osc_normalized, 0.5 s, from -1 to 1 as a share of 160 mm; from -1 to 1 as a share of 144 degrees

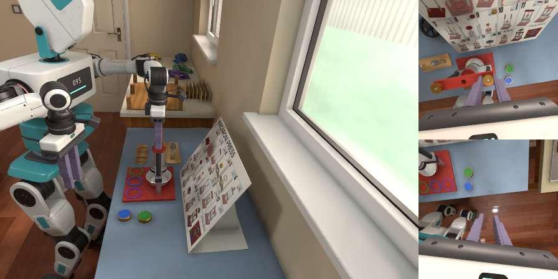R 340 -350 268, 0 0 -100, 8 -100 0, 29. L 497 -64 262, 0 0 -100, 30 -95 0, 30. Base. Camera 798 -891 786, -11 86 -49, 98 18 9

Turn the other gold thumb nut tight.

[0.000, 0.000, 0.000, 0.000, 0.000, 0.000, 0.55, 0.001, -0.002, -0.001, 0.000, 0.000, -0.447, 0.64, 0.000, 0.000, 0.000]
